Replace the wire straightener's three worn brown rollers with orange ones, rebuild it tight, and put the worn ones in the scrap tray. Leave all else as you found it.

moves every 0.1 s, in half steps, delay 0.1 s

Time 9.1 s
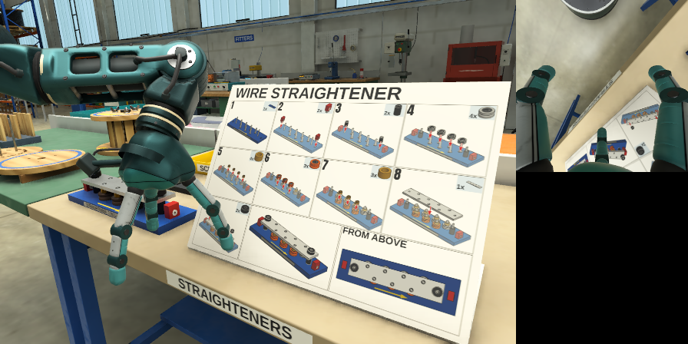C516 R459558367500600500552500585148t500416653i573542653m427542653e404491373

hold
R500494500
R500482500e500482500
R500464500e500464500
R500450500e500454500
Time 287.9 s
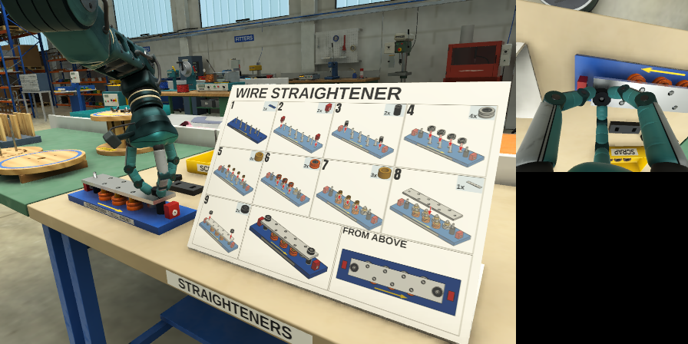C516 R442555424498600506460494591022t500480651i516509652m483510652e433473375

R502500500500620500500
R502500500502620502500
R502500500502620502500
R502500500502620500500
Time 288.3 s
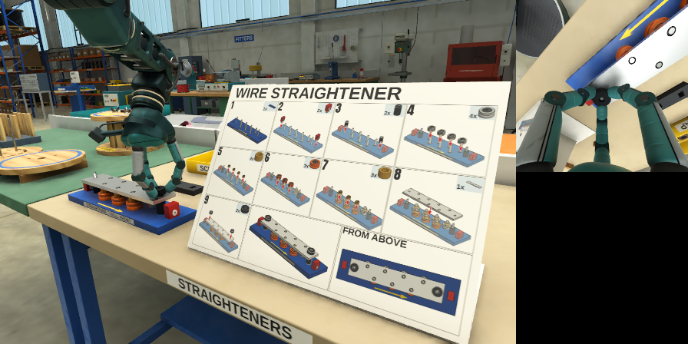C516 R442555424503600505541494591022t500480651i516510652m483510652e439469377

R502500500502620500500
R502500500502620500500
R502500500502622500500
R502500498504622500500
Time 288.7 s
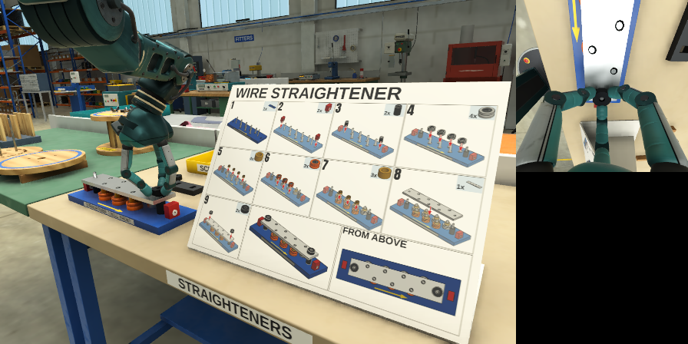C516 R442555424507600501595493531022t500480651i517510652m483510652e442481366

R502500498504620500500
R502500498504620500500
R502500498502620498500
R502500498502622498500
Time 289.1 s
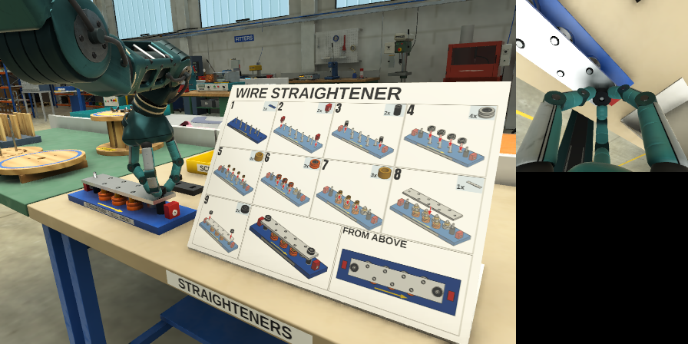C516 R442555424505600496586493450022t500480652i516510652m483510652e440491354

R502500498502618498500
R502500498502602498500
R500500498502582498500
R500500498502548498500
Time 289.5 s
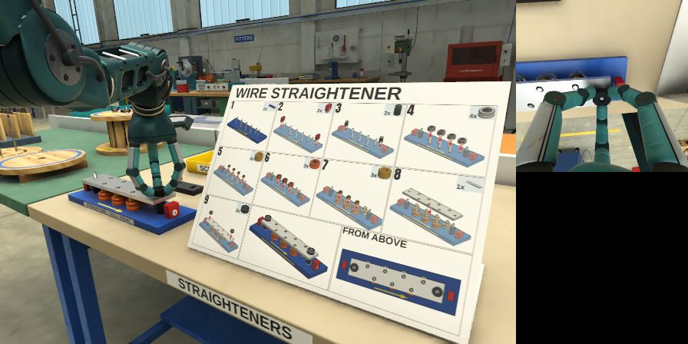C516 R443555424501600493524493403022t500480652i516509652m483510652e435495346

R500500500502520498500
hold
hold
R500500498500498498500t500516492i478487487m521488487
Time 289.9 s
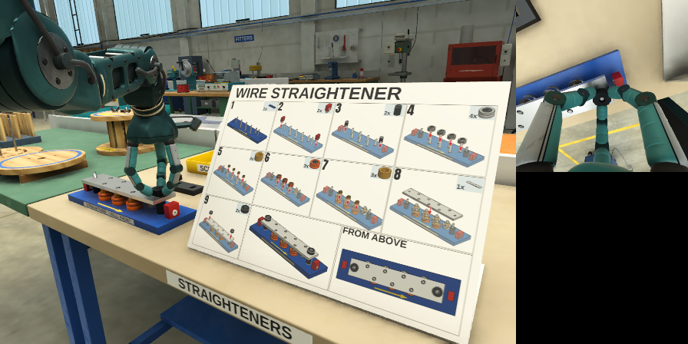C516 R443555424500600493502493400022t500481651i517510652m483510652e434496345

R500498498498494498500t500506498i492495497m508496497
R500500498498470500500t500499500i501500500m499500500
R500500498500440500500t500499500
R500500498500410500500t500499499i501501499m499501499
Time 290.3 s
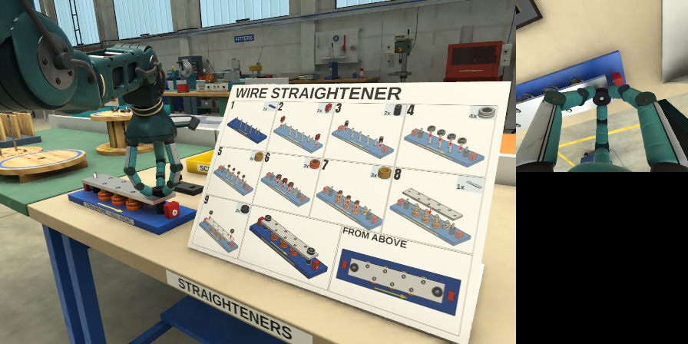C516 R443555424501600493510493401025t500479652i518510653m482511652e434496345

R500500498500392500500t500499499i501501499m498501499
R500500500500384502500t500497500i505503500m496502500
R500500500500380502500t500496500i506503500
R500498502500380500500t500496501
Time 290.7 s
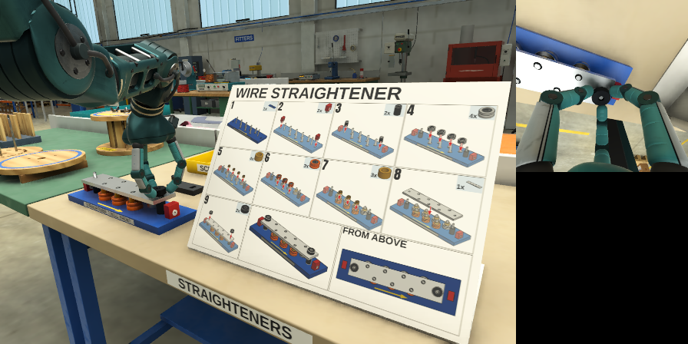C516 R442555424506600495572492431031t500476652i520512652m479512652e438493350

R500498502500380500500t500498500i502501500
R502498502500382500500
R502498500500382502500
R500500500498380502500
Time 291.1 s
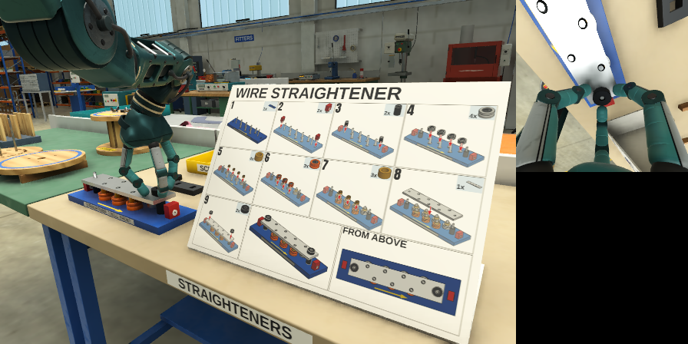C516 R443555424508600501599492508038t500472652i524514652m477513652e441485361

R500500500498380500500
R500498500500380500500
R498498500500382500500
R500498500500382500500
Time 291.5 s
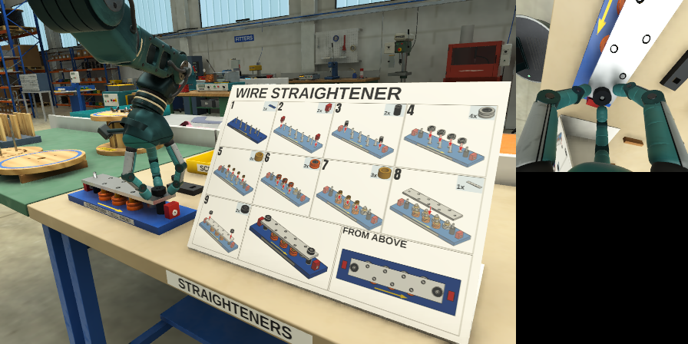C516 R443556424504600506560492580038t500472652i524514652m477513652e440474373

R500498500500382500500
R500500500500380498500
R500500500500380498500
R498500500500382498500
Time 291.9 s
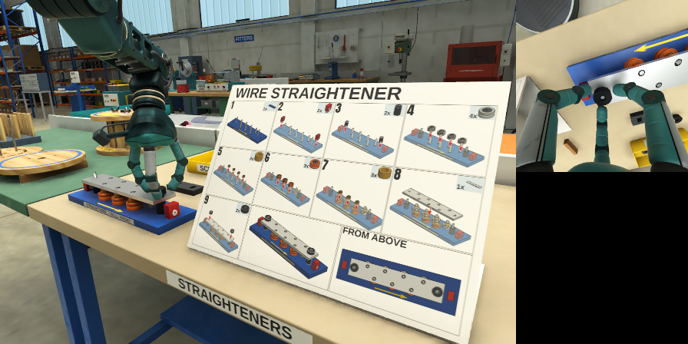C516 R443555424498600508481492598038t500472652i524514652m477513652e435471376

R498500500500382500500
R500500500500382500500
R500500500500380498500
R500500500502380498500
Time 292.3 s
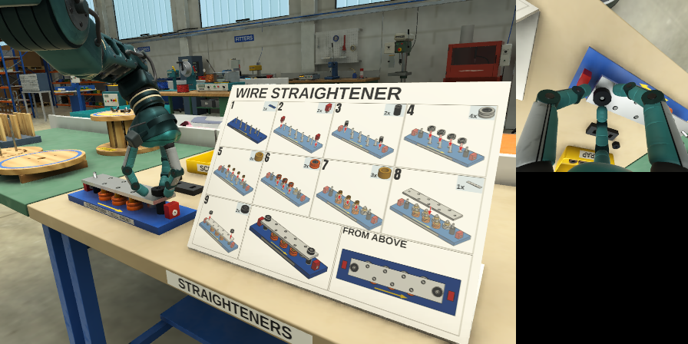C516 R443555424493600503415492552038t500472652i524514652m477513652e430482367

R500502500502380500500
R500502498500380500500
R500500498500382500500
R500500500502380500500
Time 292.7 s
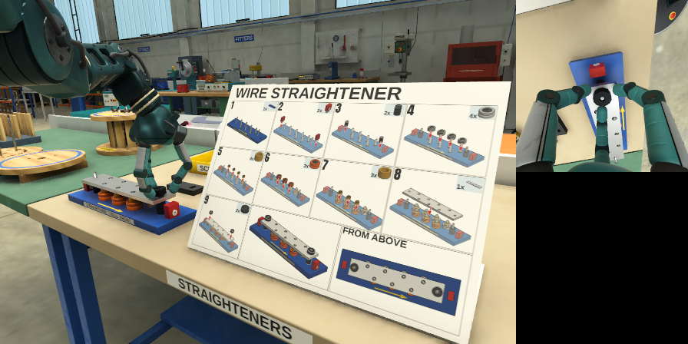C516 R443555424493600497405492471038t500472652i524514652m477513652e430491355

R500500500502384500500
R500500500502398500500
R500500500502420500500
R502500502502452500500
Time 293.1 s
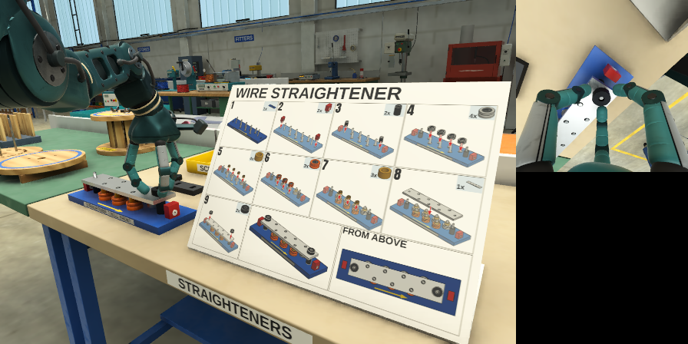C516 R442555424497600493454492411038t500472652i524514652m477513652e432496346

hold
hold
hold
Rt500504500i496498500m503498500
R500500498
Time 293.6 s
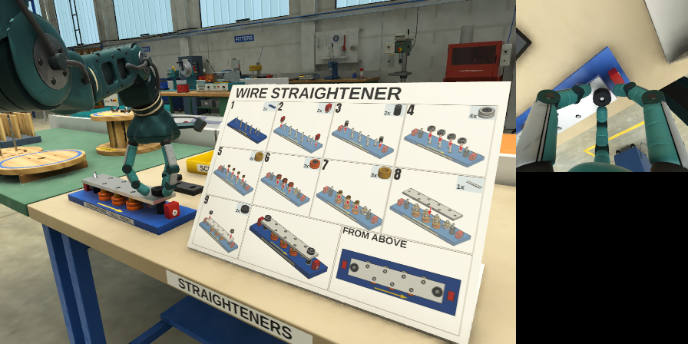C516 R443555424498600493474493404038t500472652i524514652m477513652e433496345

R500500498500502500500t500504500
Rt500504500i496498500m503498500
Rt500504500i496498500m503498500
R500500500500506500500t500504500i496498500m499500500
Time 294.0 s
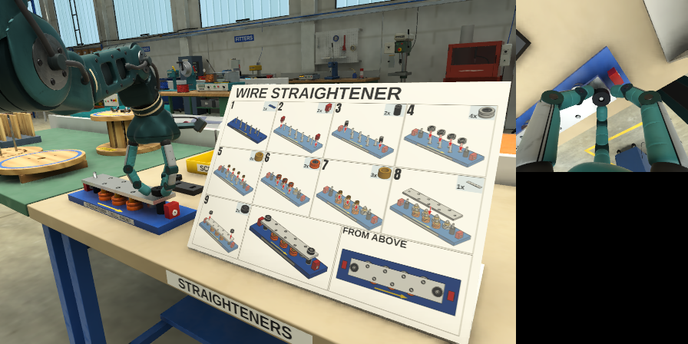C516 R443555424498600493473493404030t500477652i520512652m480512652e433496345

R500500500498534500500t500499500i496498500
R500502498498566500500t500505498i494496497m507496497
R500502498500596500500t500518492i479488488m523487488
R498500500500616500500t500528484i469482476m534480476
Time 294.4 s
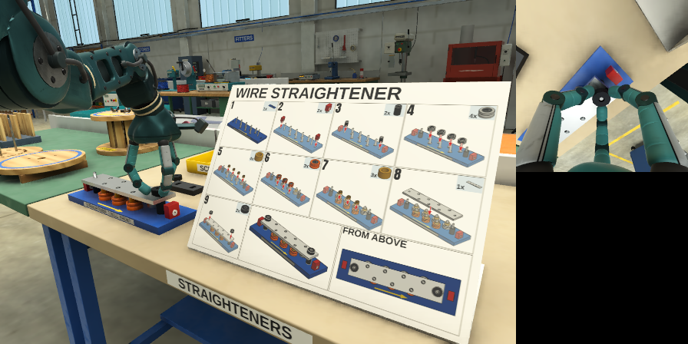C516 R443555424496600493452492412027t500478652i517510652m480512652e432495346

R498500500500626500500t500533479i464479469m538478469
R498500502500628500500t500532480i465480470
R498498502500628500500t500531481i466480471
R500498502500628500500t500530481m538477469
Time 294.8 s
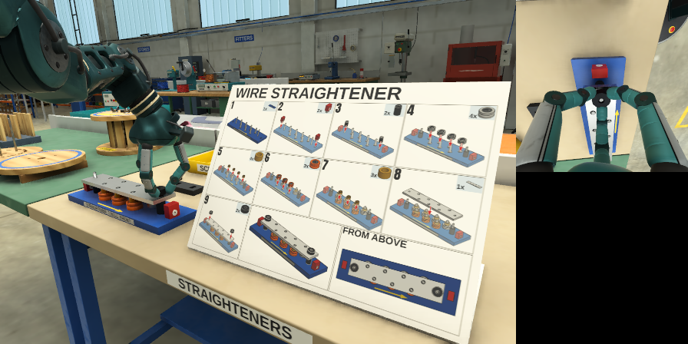C516 R443556423492600499403492477022t500481651i515509651m481511652e430491354

R500498504498628500500
R500498504498628500500
R502498504498628500500
R502498502500628502500
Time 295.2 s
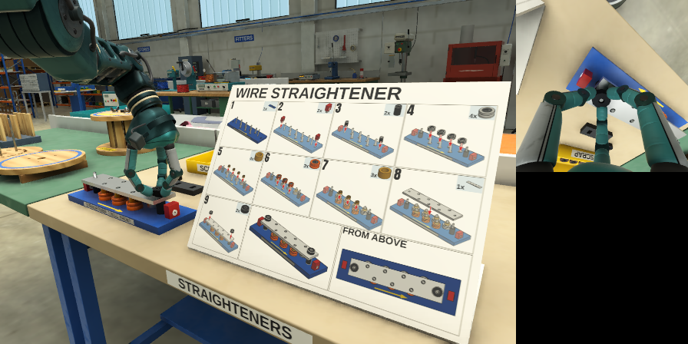C516 R442556423495600505422493562022t500481651i515509651m481511652e430481367

R504498502500628502500
R504498502500628502500
R504498500500628502500
R506498501502630502500
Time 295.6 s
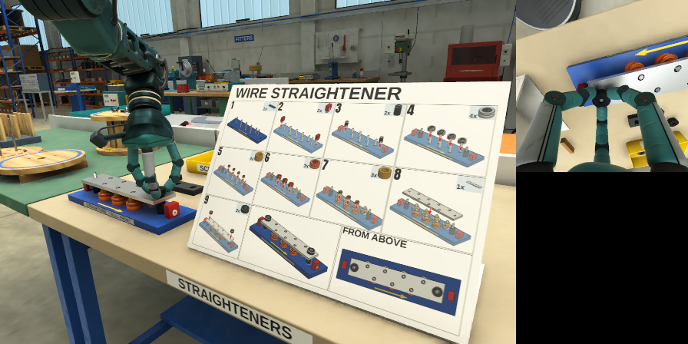C516 R442556424501600507498493600022t500481651i515509651m481511652e436470377

R506498501502630502500
R506498499502628502500
R504498496502612502500
R504498496502592504500
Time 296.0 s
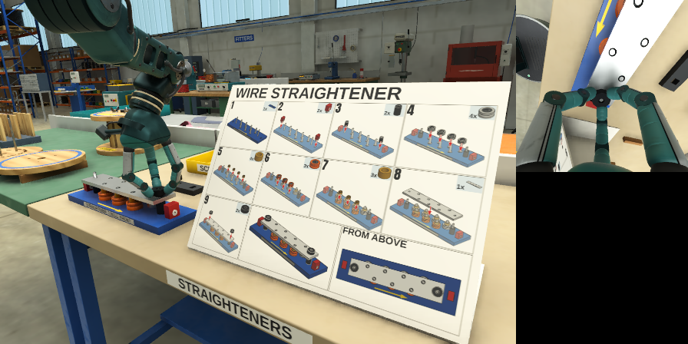C516 R442556424507600505576492565022t500481651i515509651m481511652e440476371

R506498497502558502500t500528483i464480471m539476468
R504498498502526502500m537478469
hold
hold
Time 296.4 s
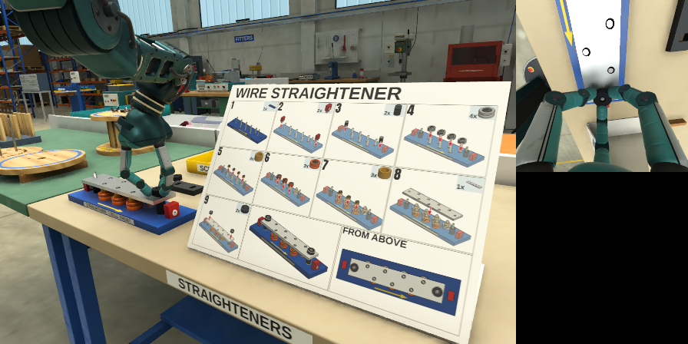C516 R442556424507600502596492528022t500482651i517510651m483510651e441482365

R504500498502534500500
R504500498502558500500
R502498498500548502500
R502500498500524502500
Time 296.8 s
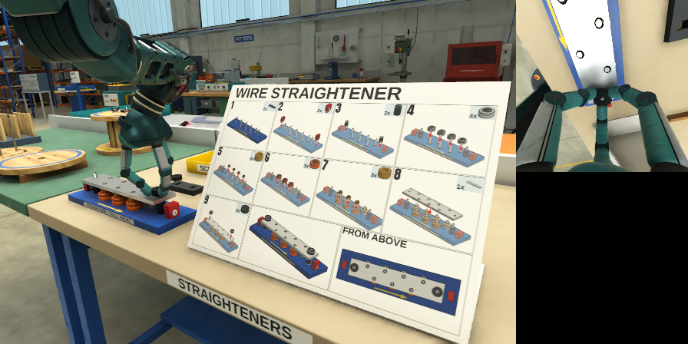C516 R442556424508600501599492511022t500482651i517510652m483510651e441485362

hold
hold
R504500498502534500500
R504500500502558500500i462479469
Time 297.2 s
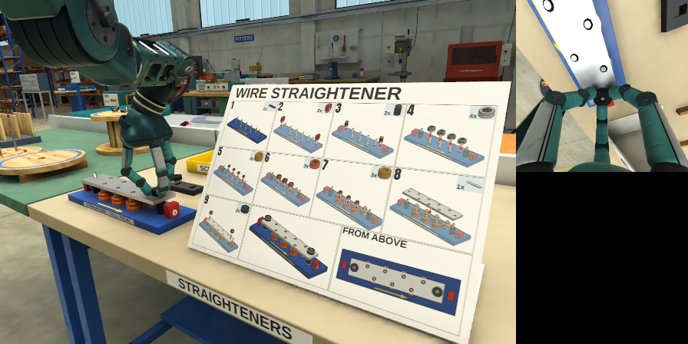C516 R442556424507600500600493503022t500482651i517510652m483510651e441485361

R504500500500550500500
R506500499500526500500t500526484
hold
hold
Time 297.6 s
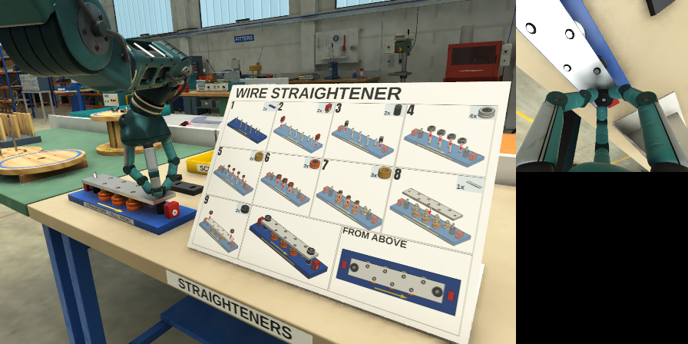C516 R441555425507600498597493477022t500484650i517510652m481511652e440488358

Rt500519489i470483478m532482478
Rt500507497i489494495m512493495
Rt500499500i500500501m500500501
R507500495500500500500t500499500i501500500m499500500
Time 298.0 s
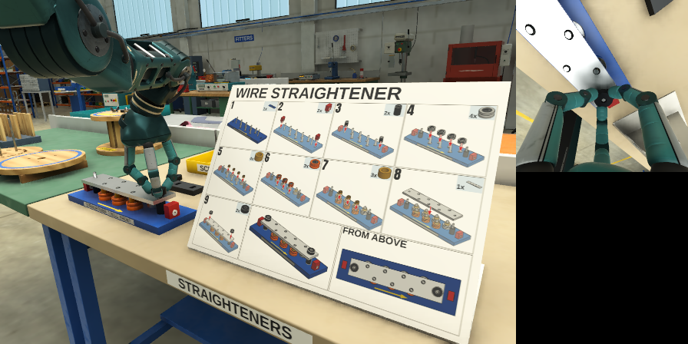C516 R442555425507600498597493476023t500484650i518510652m481511652e440488357

R506500497502484500500t500499499i501500499m498501499
R504502498502464500500t500500499i501500499
R502502498500438500500t500497499i505503499m495503500
R502502498500418500500t500492500i507504500m494504501
